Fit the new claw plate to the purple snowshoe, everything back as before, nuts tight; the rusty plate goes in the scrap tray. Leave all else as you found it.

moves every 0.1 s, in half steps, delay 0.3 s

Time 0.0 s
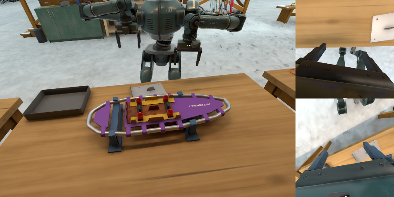C540 R467578463499600500599501485110e404535502 L548596434500600500401500514110e616551466

hold
B503499501
B511496505
B522492511
B532489516
B541486520
B549484523
B555482526
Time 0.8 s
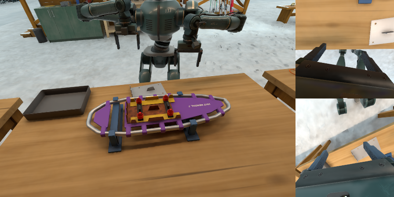C540 R466578456499600500599501487110e402535495 L548596429499600499401500512110e615551463

B559481528
B560480529
B560480529
B559480528
B556481526
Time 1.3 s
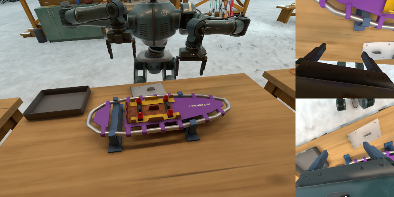C540 R462578423499600500600501497110e396535458 L546596404500600500400500502110e610551446

B550484524
B542486521
B533489516
B523492511
B513495507
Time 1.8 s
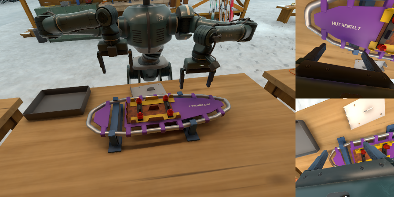C540 R462579388499600500600501507110e392535415 L548596378500600500400500492110e607551426

hold
hold
R504492499500518500460 B500500500
R510488495500542500460
R516492490500570500460
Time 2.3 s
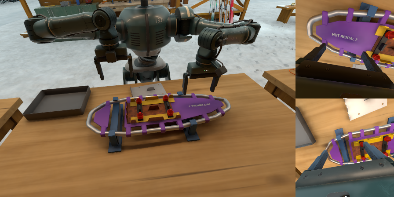C540 R463578379499600500599501510110e392535399 L549596371500600500401500489110e606551418

R519500492500592500460
R521504492500602500460e519482493
R520508490500604500460e518480495
R520510490500604500460e519486493
R519512492500604500500e519486493
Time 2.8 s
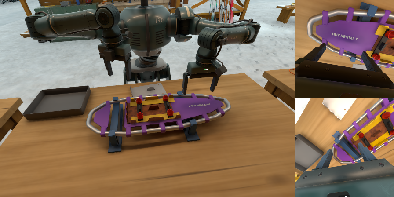C540 R467577377499600500588501452074e395533398 L549596371500600500401500489110e606551419

R519512492500604500500e518486495
R519512492500606500500e518488495
R519512492500604500500e518488495
R517514493500604500500e516490495
R517516493500604500500e518488495
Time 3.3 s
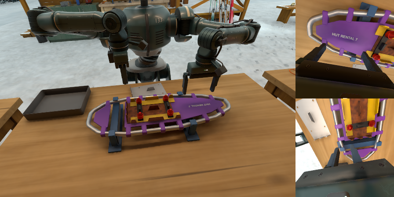C540 R472580374499600500506500400030e400528396 L549596371500600500401500489110e606551418

R518516491500604500500
R518516491500604500500
R515516492500604500500
R515516492500604500500
R515518492500604500500e521484498
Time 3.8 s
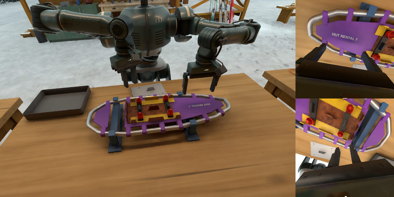C540 R477584372500600501420500441030e406525395 L549596371500600500401500489110e606551418

R516518495500604500500
R514518494500606500500
R513520494500604500500
R510520495500600500500
R508520496502574501500
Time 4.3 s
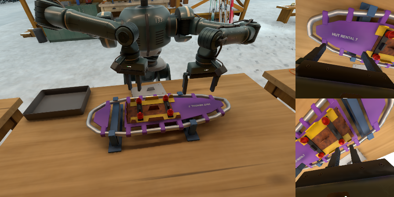C540 R482589370500600500407500536030e411522394 L549596371500600500401500489110e606551418

R505518497500546500500
R503510499500522500500
R500502500500506500500
hold
hold
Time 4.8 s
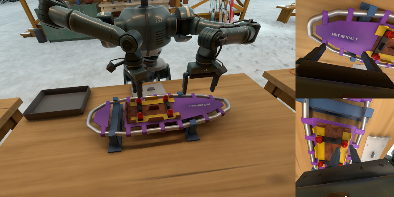C540 R484594368500600500451500587030e415520393 L549596371500600500401500489110e606551419

R500512500
R502526501e508504496
R501528503
R501522503
R500518500
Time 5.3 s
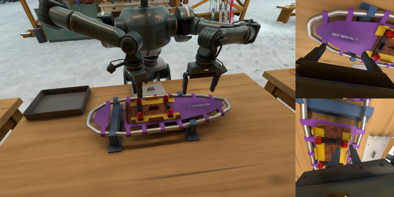C540 R484595368500600500452500588030e416521393 L549596371500600500401500489110e606551418

R500516500
R500512500
R500506500500500500470
R500502500
hold
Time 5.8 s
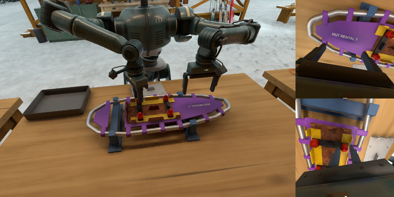C540 R484602369500600500452500588030e417522392 L549596371500600500401500489110e606551419

hold
R499502502500492500500
R499502502500450500500
R499500502500406500500
R499500502500388500500
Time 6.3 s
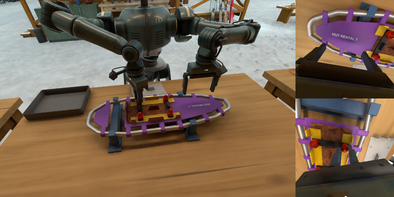C540 R484602368500600500451500587022e417523392 L549596371500600500401500489110e606551418

R499500502500384500500
R499500502500384500500e495514496
R499500502500384500500
R499500502498382499500
R499500502499384497500
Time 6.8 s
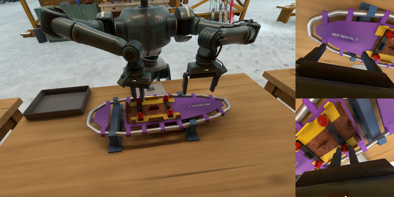C540 R484602368500600500401500516022e415528390 L549596371500600500401500489110e606551419

R499500502500384500500
R499500502500384500500e499510497
R501500503500384500500
R501500503500384500500
R501500503500384500500
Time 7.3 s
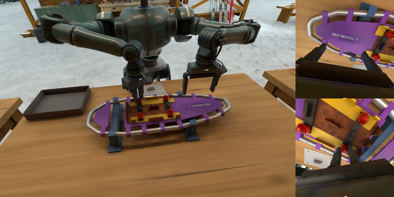C540 R484602368500600500442500419022e414532389 L549596371500600500401500489110e606551419

R501500503501384498500e496510499
R501500503501384498500
R501500503500384500500
R501500503499384497500
R501500503501384498500
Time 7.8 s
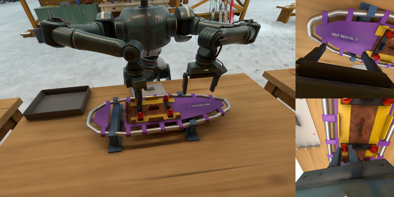C540 R484602368500600500546500411022e413535389 L549596371500600500401500489110e606551418

R501500503500384500500e498506499
R501500503500384500500
R501500503501384498500
R501500503501384498500
R501498503501384498500e498506499
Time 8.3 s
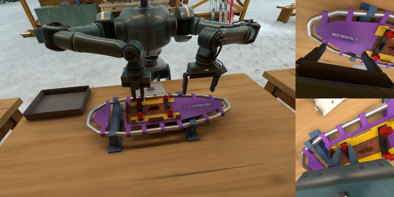C540 R484602368499600500600501501022e412539388 L549596371500600500401500489110e606551419

R501498503501392498500
R501498503501432498500
hold
R499498502500496500500
hold
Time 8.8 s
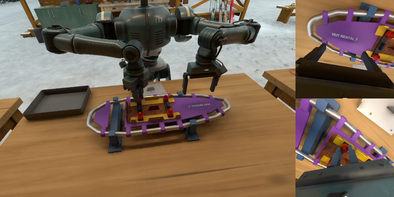C540 R484602368500600500551500586022e412541388 L549596371500600500401500489110e606551419

R499498502500508500510
R499500502500550500506
R499500502500592500500
R500500500500612500500e501484503
R500500500500616500500
